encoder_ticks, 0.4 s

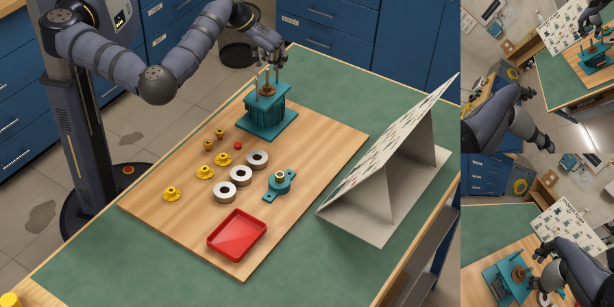R joints 86 25 -76 103 54 -90 69, 563 -29 223, 0 0 -100, 100 9 0, 32, tips 15 23 125, 24 71 126, 6 70 125, -10 40 66, -21 39 59. L joints 84 87 -47 130 93 -87 34, 392 328 331, 0 0 -100, -99 17 0, 96, tips 15 12 123, 21 -106 124, 4 -106 125, -13 -107 122, -28 -104 102. Torso joints 726. Base. Camera 908 -1399 1261, -23 68 -70, 96 29 -3
3025,2327,1186,3221,2663,1019,2827,32,15,23,125,24,71,126,6,70,125,-10,40,66,-21,39,59,3005,3042,1508,3531,3108,1053,2439,96,15,12,123,21,-106,124,4,-106,125,-13,-107,122,-28,-104,102,726,0,0,2048

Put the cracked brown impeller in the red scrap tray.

2953,2337,1147,3230,2587,1069,2849,26,15,28,125,24,65,126,6,66,125,-10,40,67,-21,39,59,3005,3042,1508,3531,3108,1053,2438,96,15,12,123,21,-106,124,4,-106,125,-13,-107,122,-28,-104,102,726,0,0,2048
